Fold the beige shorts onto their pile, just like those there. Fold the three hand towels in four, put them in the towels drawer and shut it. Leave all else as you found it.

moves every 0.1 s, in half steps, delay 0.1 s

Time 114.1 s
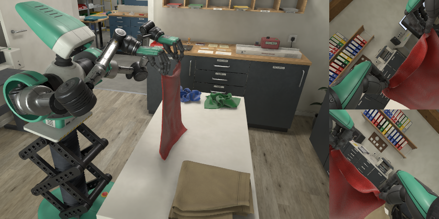C528 R503578491546588488589454498000t514538625i520552626m504555626r487547622l472549609e435576420 L520578543546588488429545554000t513457624i521455624m504447626r487453622l472451609e466619603

R511444510495494492500 L499444520494492494500e515474493
R508448509496494493500 L498448516494492494500e515474493
R506460506497496495500 L500458512494492494500
R505464504498496494500 L501462509496494493500
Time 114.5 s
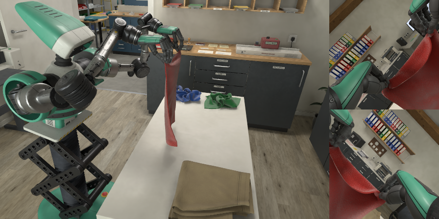C528 R505567492550585487586450503000t514538625i520552626m504555626r487547622l472549609e435572423 L520567547551585487428550548000t513457624i521455624m504448626r487453622l472451609e468613602

R502472503497496495500 L499472506497496495500
R501480502 L498482504
R501488502 L499488503499498498500
R501496502499500498500
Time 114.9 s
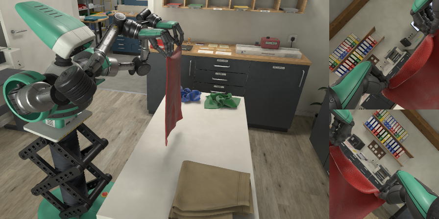C528 R506563493552584487585448505000t514538625i520552626m504555626r487547622l472549609e435570424 L520563548553584487428553545000t513457624i521455624m504448626r487453622l472451609e469611602

hold
hold
R497498499
hold
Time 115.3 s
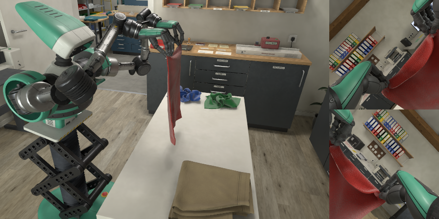C528 R506563493553584486585447505000t514538625i520551626m504555626r487547622l472549609e435570424 L520563548553584487428553545000t513457624i521455624m504448626r487453622l472451609e469611602

hold
hold
hold
hold
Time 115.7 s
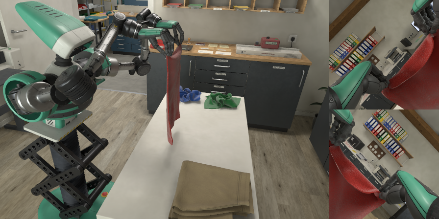C528 R506563493553584486585447505000t514538625i520552626m504555626r487547622l472549609e434570424 L520563548553584487428553545000t513457624i521455624m504448626r487453622l472451609e469611602

hold
hold
hold
hold
